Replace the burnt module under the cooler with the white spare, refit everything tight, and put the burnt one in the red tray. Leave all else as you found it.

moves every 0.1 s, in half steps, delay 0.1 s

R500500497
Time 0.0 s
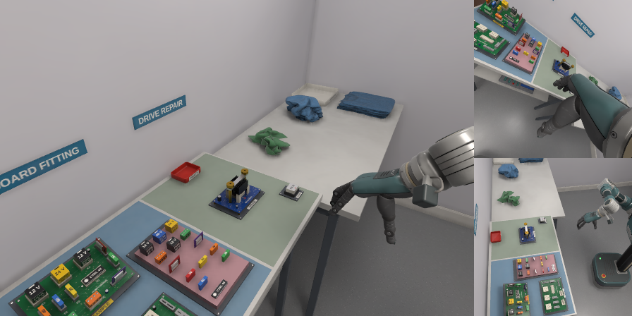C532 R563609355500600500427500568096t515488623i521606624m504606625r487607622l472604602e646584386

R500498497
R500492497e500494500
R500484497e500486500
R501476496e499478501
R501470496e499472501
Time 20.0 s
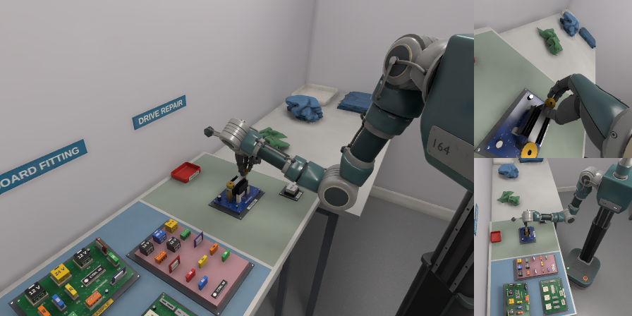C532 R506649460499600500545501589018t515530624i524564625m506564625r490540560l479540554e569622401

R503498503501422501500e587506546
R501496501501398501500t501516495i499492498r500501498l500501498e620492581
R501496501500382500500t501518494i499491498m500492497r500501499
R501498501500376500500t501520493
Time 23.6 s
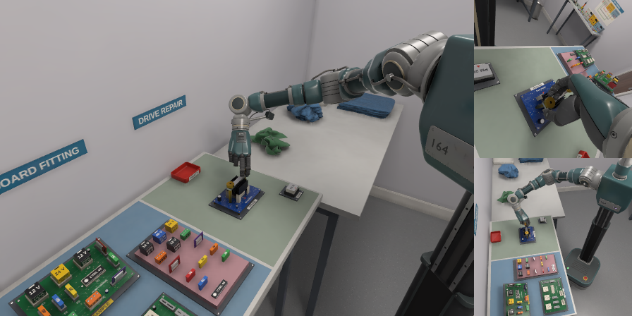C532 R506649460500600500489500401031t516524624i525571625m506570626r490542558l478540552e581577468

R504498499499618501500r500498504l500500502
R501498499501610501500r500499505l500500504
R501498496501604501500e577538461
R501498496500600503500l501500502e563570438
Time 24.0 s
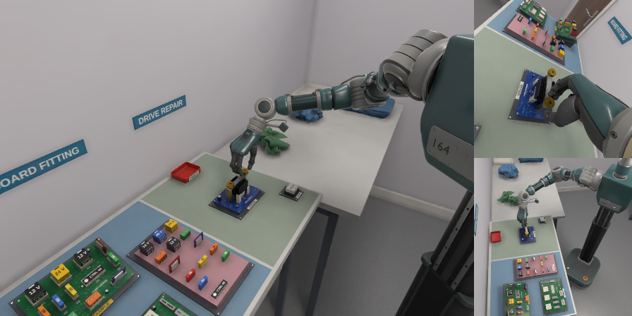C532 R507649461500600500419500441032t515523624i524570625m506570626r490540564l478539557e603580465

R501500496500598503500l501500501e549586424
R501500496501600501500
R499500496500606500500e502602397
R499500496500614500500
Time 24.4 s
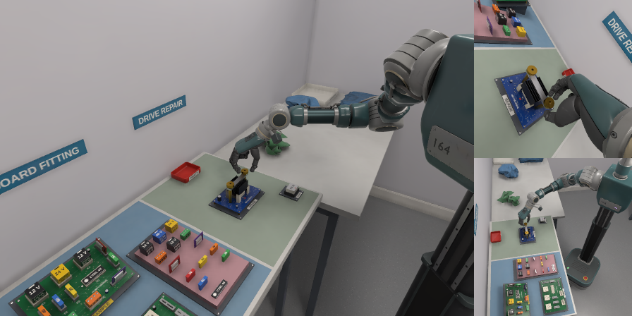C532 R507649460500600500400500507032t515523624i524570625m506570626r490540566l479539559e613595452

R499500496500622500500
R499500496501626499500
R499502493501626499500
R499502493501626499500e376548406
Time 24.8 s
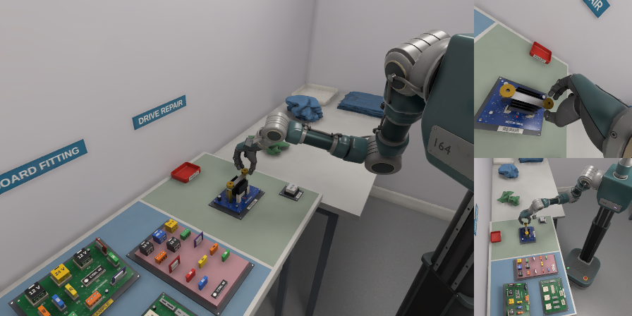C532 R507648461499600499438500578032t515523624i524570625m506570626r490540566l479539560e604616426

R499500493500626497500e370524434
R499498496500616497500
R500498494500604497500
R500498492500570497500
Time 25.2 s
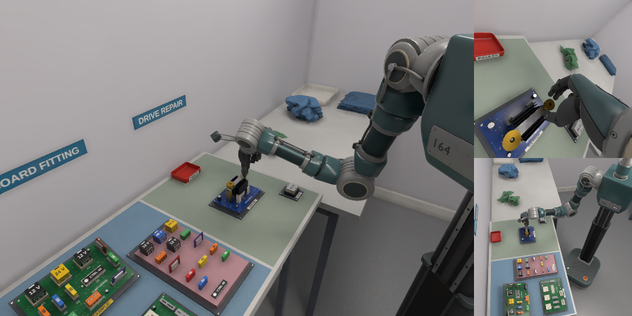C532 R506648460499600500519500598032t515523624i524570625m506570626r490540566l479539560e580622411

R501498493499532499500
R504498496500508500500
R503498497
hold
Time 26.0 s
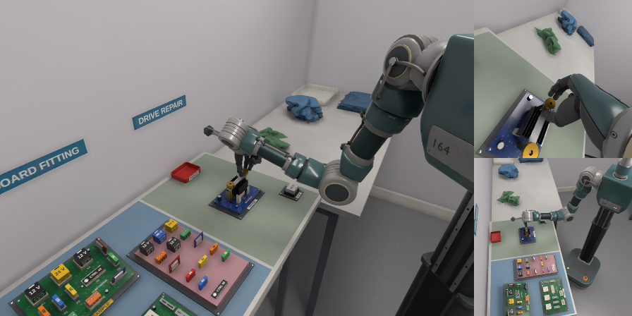C532 R506648460499600500549500587031t515524624i524570625m506570626r490540566l479539560e569621406

Rt500505500i500495500m500494500
Rt500504500i500495500m500499499
Rt500504500i500495500m500500499
Rt500502499i500499500m500497499
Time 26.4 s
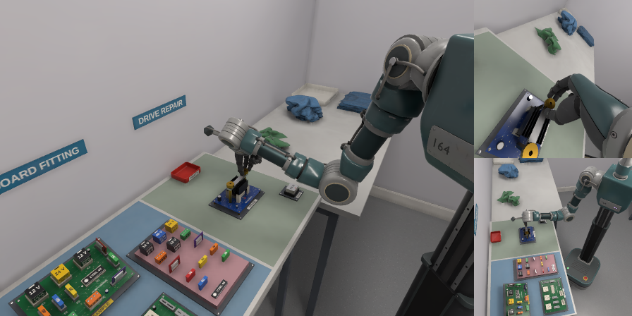C532 R506648460499600500549500587021t515528625i524565625m506565626r490540566l479539560e569621406

Rt501509497i499497498m500493498r500500498l500501499
Rt501513496i499494498m499491497r500500497l500500497
R503500500499484499500r500500497l501500497e517502514
R503500500500460497500r500500497l501500497
R503500500500426497500m500493498r500500497
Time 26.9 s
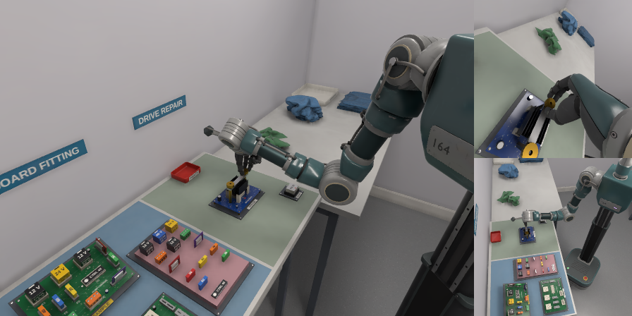C532 R506649460500600500546500589018t516530624i524564625m506564625r490540563l479539557e570621407

R501500501499396499500t500513496i499494498r500500497l500500498e609498556
R503500503499380501500t501515496i499493498m500492498r500500497l500500498
R501500501499374501500t501517495i499493498m500492497l500501498e625464590
R501500501499374501500t501518494r500501497l500501498
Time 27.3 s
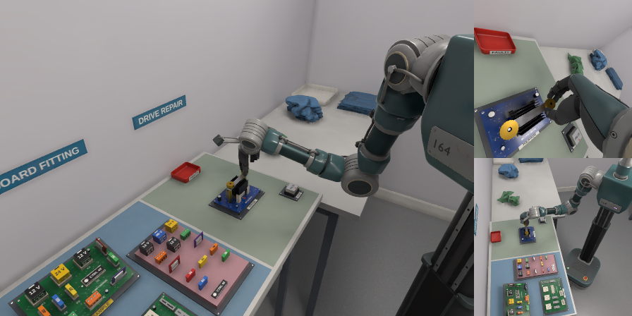C532 R506649460501600500482500598018t516529624i524563625m506562625r490540560l479539554e590621417

R501500501499374501500l500501498
R501498501499378501500
R500500503499384501500t500518494r500501499l500501499
R499500501499392501500
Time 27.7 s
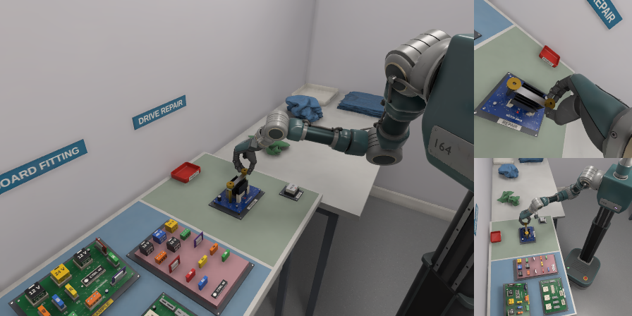C532 R507649460501600500413501549018t516530624i524563625m506562625r490541557l478541552e610607439

R499498501499400501500e489392603
R499500501497406500500r499502499e468414579
R497500503499406499500
R497500503500404500500
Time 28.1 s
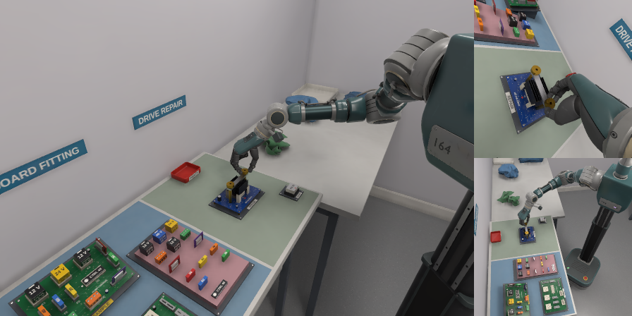C532 R507649460501600500402501479018t516530624i524563625m506562625r490542556l478541551e610586459

R499500501499400501500
R497500500497390500500t498517494i498492497
R497500500499380499500
R497500500500374500500
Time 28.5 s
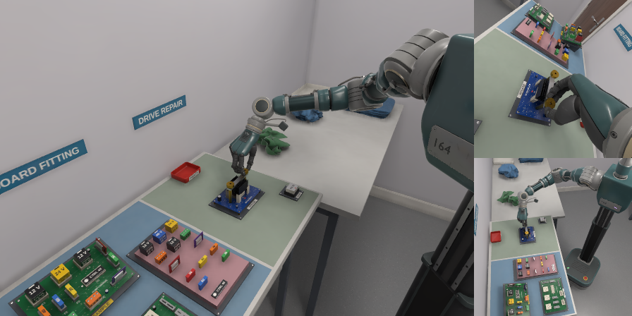C532 R507649460500600500439500421017t516530624i524563625m506562625r490543556l478541551e596581466

R497500500500374500500
R499498501499374499500
R499498501500376497500
R500498500500386497500
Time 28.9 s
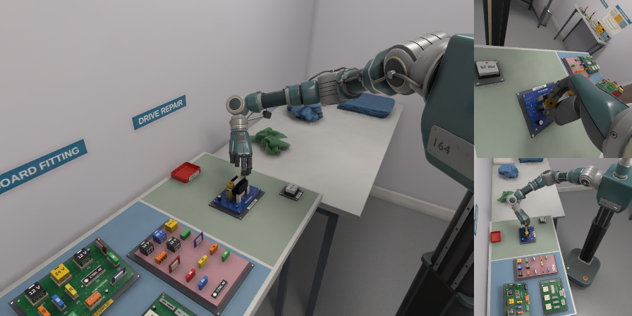C532 R507649460500600500522500403017t515530624i523564625m506563625r490543556l478541551e572577467

R500498500501406499500
R501500501500446500500
R501500501500480500500
hold
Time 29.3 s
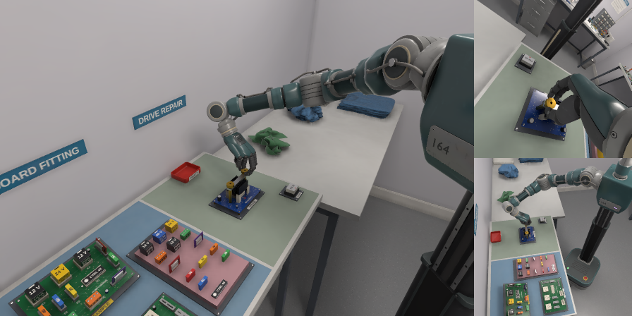C532 R506649460500600499576499435017t515531623i523564625m506563625r490543556l478541551e561577463

hold
R500498500503502500500t500511497i499494499m500493498
R500498500503508500500t500503499i500498499m500498499
R500500500501528501500t500499500i500501500m500501500e506494506
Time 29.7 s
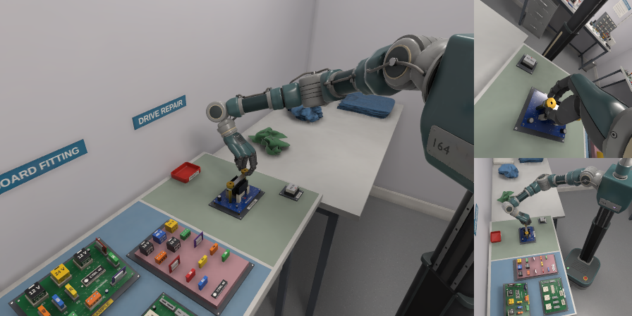C532 R506649460501600499577499436018t514531623i523564625m506564625r490543556l478541551e561577463

R500500500501552501500t500499500i500501500m500501500
R501498499501584501500t500498500i500502500m500501500
R501498499500608500500t500497500i500502500m500501500
R503496500500620500500t500496500i499503500m500503500
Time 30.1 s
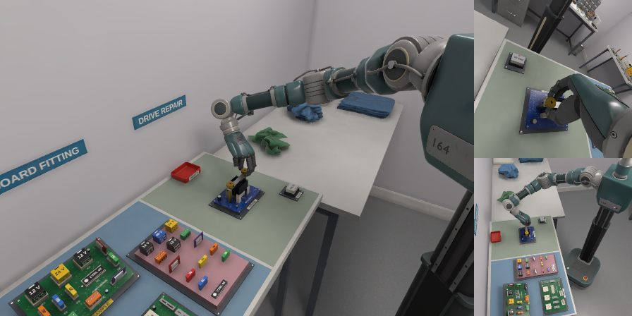C532 R506649460500600500551500414022t514529623i524567625m506566626r490543556l478541551e565576465

R503496500501622501500
R503496497501622501500
R504498499501622501500t501498501i500499500m500502500r500499502l500499504
R504498499501614501500i501500500r500498506l500499503
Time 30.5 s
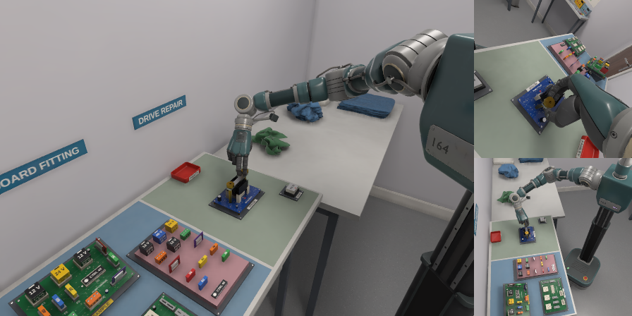C532 R506649460501600500469500405028t514526623i523570625m506569626r490543556l478541551e585575469

R504498499501604501500r500499504l501498506e585498492
R501498496500598503500t501499500r501497504l501499504e574514481
R500498497500592503500r501498504l500500503e567558454
R500500497501590501500l500500502e557586435
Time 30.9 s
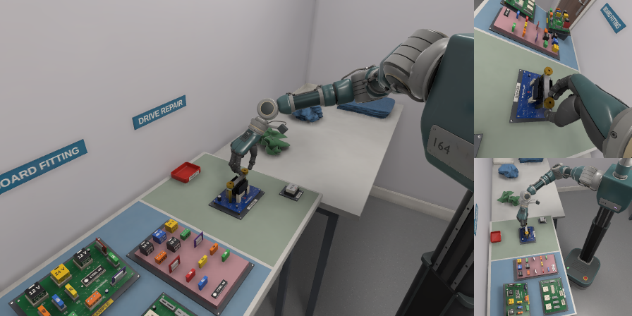C532 R507649461501600500412501452031t515524624i524570625m506570626r490541561l478539557e604576467

R501500496503594500500r500500502e539594425
R501500496503600500500r499501502
R499500496501606501500l501500501
R499502496500614500500
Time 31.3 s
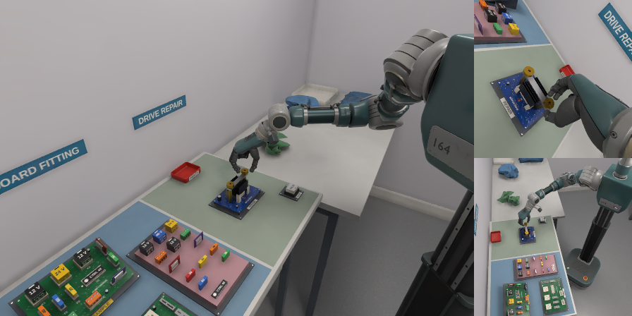C532 R507648460501600500401501516031t515523624i524570625m506571626r490539565l478539559e613594452

R499502496501622499500
R500500494501626499500
R500500494501626499500
R500502494501626499500e375546410
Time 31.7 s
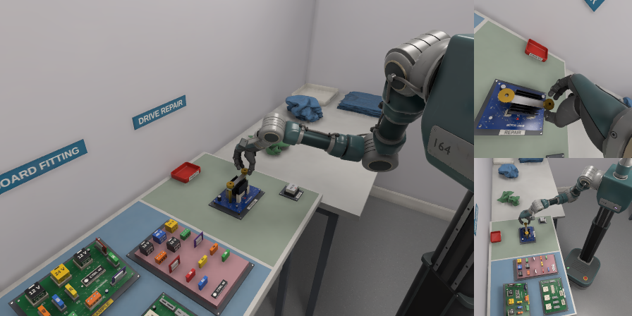C532 R506648460500600500445500584031t515523624i524570625m506571626r490540566l479539560e602615429

R499502493500622497500
R499500493500612497500
R499500493500592497500
R501498493500556497500
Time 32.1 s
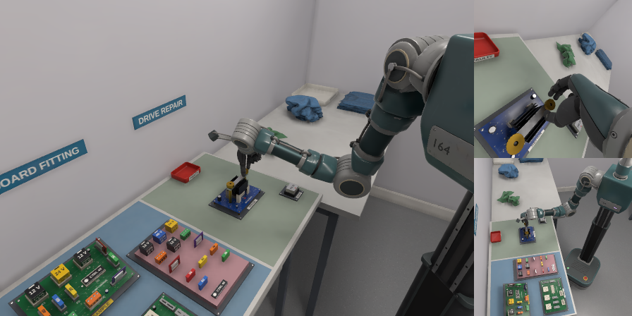C532 R506648460499600500526501596031t515523624i524570625m506571626r490540566l479539560e578622412

hold
R504498499
hold
hold
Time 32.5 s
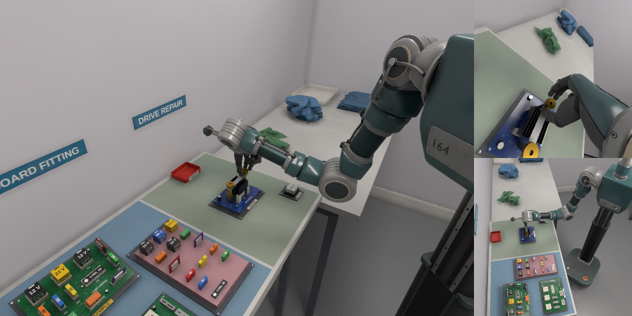C532 R506648460500600500549500587031t515523624i524570625m506571626r490540566l479539560e570621409

hold
hold
Rm501498499
Rt500504500i500496500m501494499
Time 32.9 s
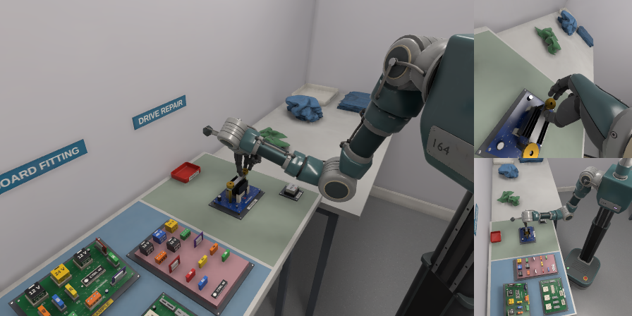C532 R506648460501600500549500587031t515523624i524570625m506570626r490540566l479539560e570621409

hold
Rt500504500i500496500m500495500
Rt500503500i500496500m499500500
Rt500503500i500496500m500501500
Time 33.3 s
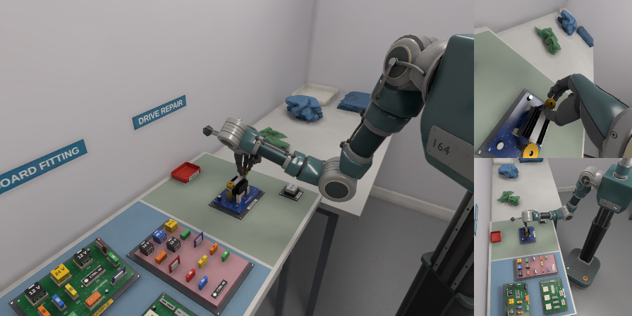C532 R506648460501600500549500587023t515528624i524566625m507565625r490540566l479539560e570621409

Rt500499500i500496500m500501500
Rt500503499i499499499m500498499
Rt500507498i499497499m500495499r500500498l500500498
Rr500500497
Rt500508498i499496499l501500497
R503500497500486500500t501509498i499495498m500495498r500500497e518502513
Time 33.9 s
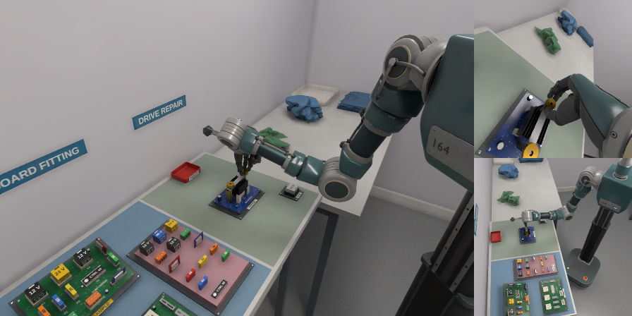C532 R506648460501600500549500587020t515529624i524564625m506565625r490540564l479539558e570621409

R504500499501462501500t501511497i499494498r500500497l501501498
R504500499501430501500m499494498r500500497l500500498
R504500501500400500500t500511497r500500497l500500498e606494553
R503500503500382500500t500513497i499493499m500494498l500500498
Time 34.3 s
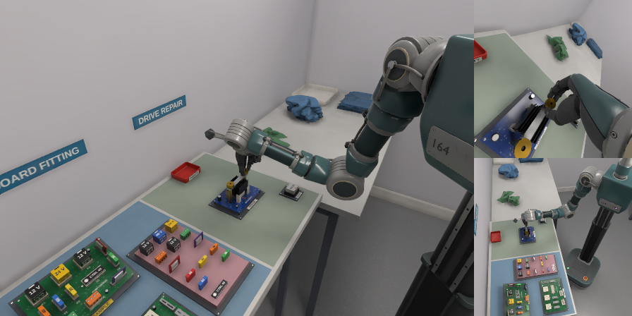C532 R506649460500600500525500597018t516530624i524563625m506564625r490540561l479540555e578622412

R503498503500374500500t500515496i499492498m500494498r500501497l500501498e625460590
R501498501499374501500t500516495l500501498
R501500501497374500500t499517495l500501498
R501498501499378501500r500501499
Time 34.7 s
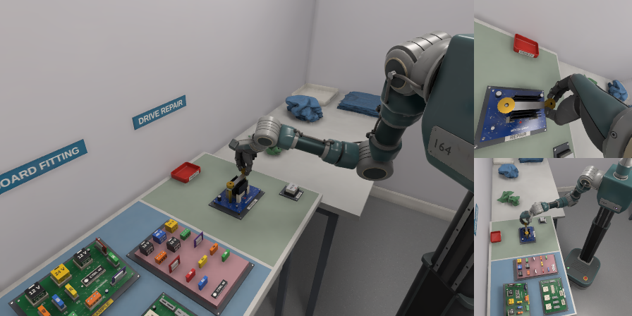C532 R506649460501600500444500583018t516529624i524562625m506563624r490540558l478541553e602615429

R500498503500384500500
R500498503500392500500
R499498501499402501500r500501499l500501499
R497500503499410501500
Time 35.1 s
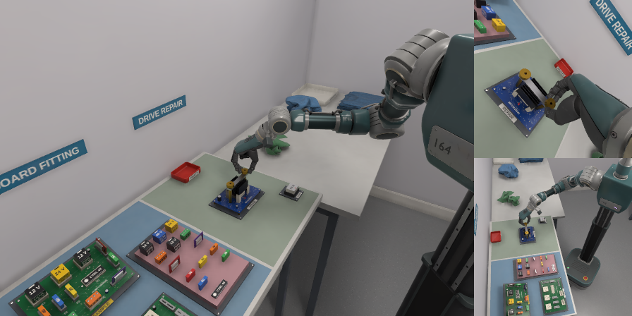C532 R507649460501600501401501515017t516530624i524563625m506563625r490541557l478541551e613593453

R497500503500414500500e454434556
R497500503500412500500
R497500503500410500500t498515495r499501500
R497500503499400499500
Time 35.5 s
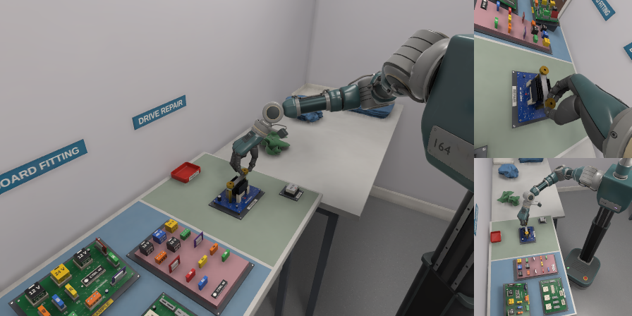C532 R507649460501600501411501454017t517530624i524563625m506563625r490542556l478542551e605579465

R496500501499388499500
R496500501499378499500
R497500500500374500500
R499500501500372500500
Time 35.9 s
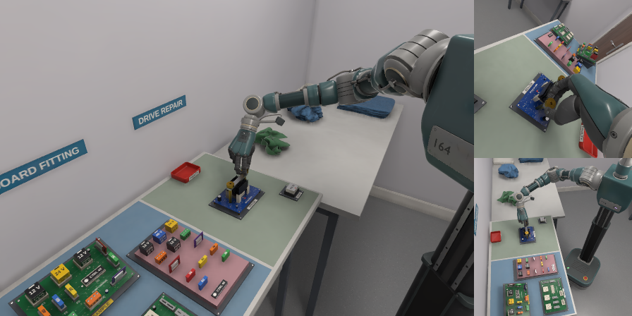C532 R507649460500600500467500405017t516530624i524563625m506563624r490543556l478542551e587577468

R499500501501374499500t497515495
R499498501500382497500
R500498500500394497500
R500498500501424499500
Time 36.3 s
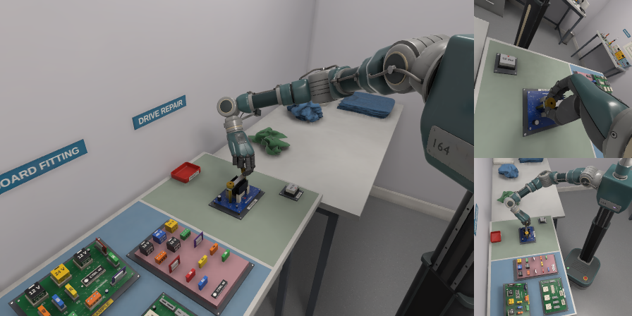C532 R507649460499600500551500414017t516531624i524563625m506563625r489543556l478542551e566575466

R500500500501462499500
Rm500492497
hold
Rt499513496m500493497
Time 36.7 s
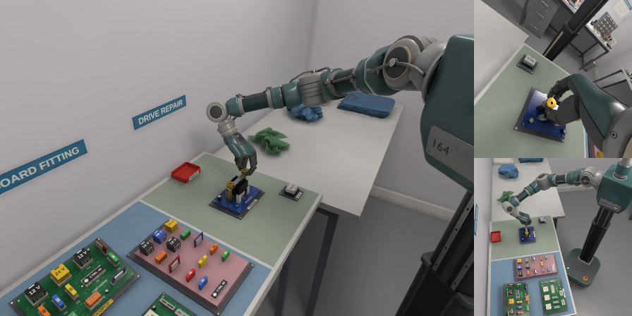C532 R507649460500600499578499437017t514531623i524563625m506564625r489543556l478542551e560576464

R501500499501504501500t499506498i499496499m500496499
R501500499501506501500t500499500i500501500m500500501
R500500500501520501500m500501500
R500500500503540500500t500499500i500502500m500502500
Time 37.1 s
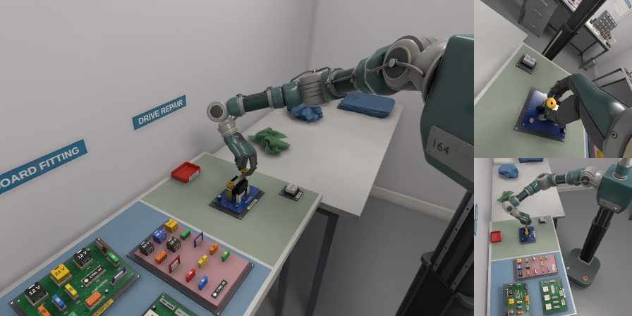C532 R507649460500600500576500435020t514529624i524564625m506565625r489543556l478542551e561576464

R500498500501572501500t500498500i500502500m500502499
R501498499501600501500t500497500i500503500m500503500
R503496500499616501500t500497500i500503500m500503500
R504496499499620501500m500502500
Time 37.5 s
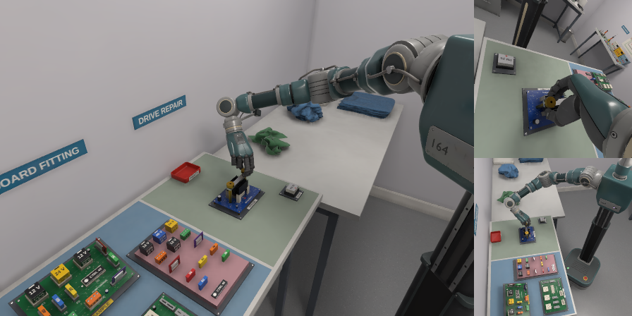C532 R506649460500600501530501405026t514527624i524568625m506568625r489543556l478542551e568575466

R503496497500622503500r500499501l500499501
R503498497501624501500t501498501r501497503l501497503
R503498500501618501500m500501500r500498506l501497504e608510492
R503498500500608503500t501498501r500499505l501499505
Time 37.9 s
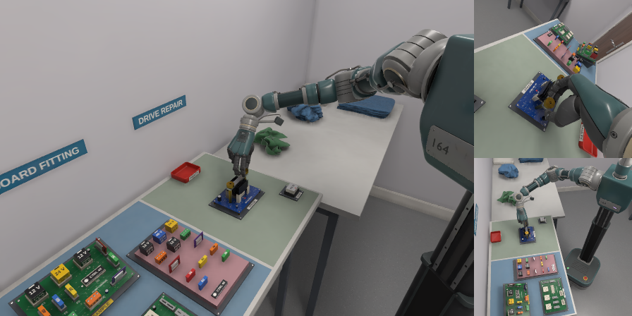C532 R506649460501600500447501415030t515525624i524570625m506570625r490540558l478540553e589576469

R503498497500600503500t500499500l501500503e576508483
R501498496500594503500r500500502e570542462
R500498494501590501500r500500502l500500502e557568447
R500500494501592501500r500500502
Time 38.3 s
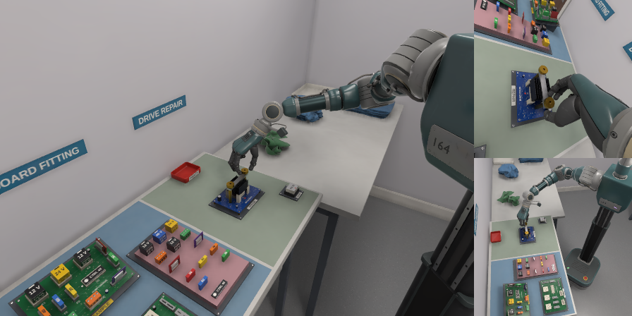C532 R507649461500600500405500468031t515524624i524570625m506570625r490540563l479539556e607578465

R500500497501596501500r500500502l500500502e526592424
R500500497500602500500r500500502
R500500497500610500500l501500501
R499500496500620500500
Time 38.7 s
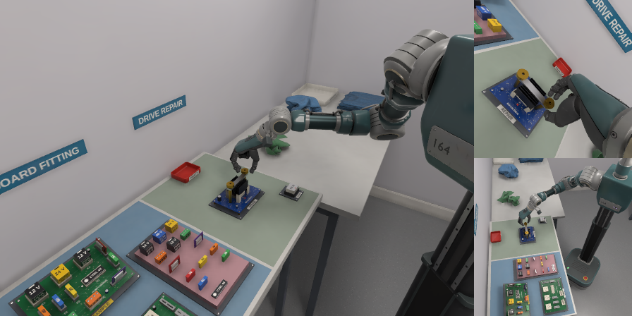C532 R507648460500600500407500536031t515523624i524570625m506570625r490540565l478539559e613597449

R500502494500626500500
R499502493501626499500
R500502494501626499500
R499500496501626499500e368532417
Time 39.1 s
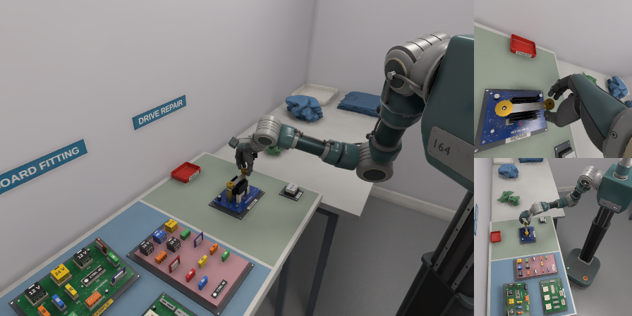C532 R506648460499600500467500594031t515523624i524570625m506570625r490540566l479539559e599617425

R500500494500616497500
R500500494500604497500
R501500493500570497500
R500498494500532497500
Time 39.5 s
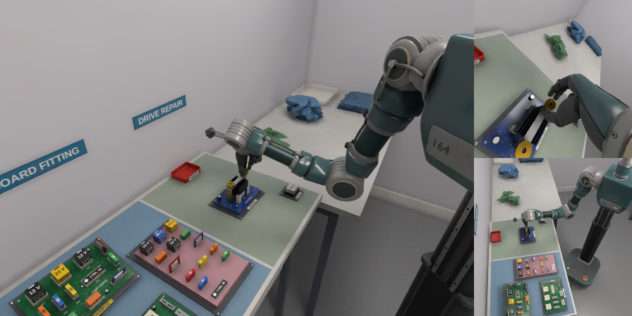C532 R506648460499600500543500590031t515523624i524570625m506570625r490540566l479539559e575621410

hold
hold
hold
hold
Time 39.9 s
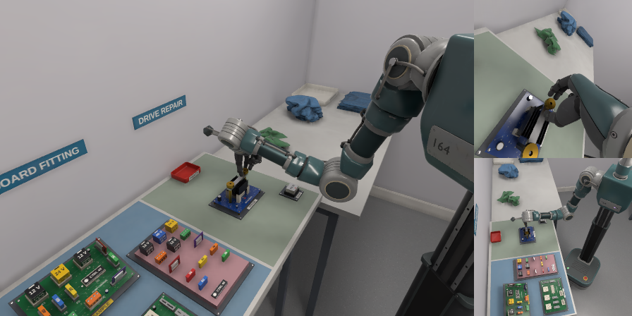C532 R506648460500600500549500587031t515523624i524570625m506570625r490540566l479539559e570621409

hold
Rt500501500i500499500
Rt500505500i500495500m501496500
hold
Rt500504500i499494500m500496500
Rt500504500i499494500m500496500
